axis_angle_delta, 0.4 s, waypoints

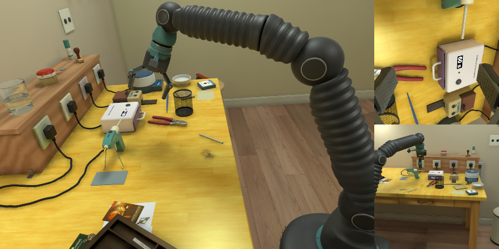R 679 160 168, 31 29 -91, 71 56 42, 96. Camera 95 628 489, 58 -63 -52, -77 -63 -8

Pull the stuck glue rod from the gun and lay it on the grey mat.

position: 4.8 6.3 -3.1; rotation: 0.50 -0.18 -0.84 0.1
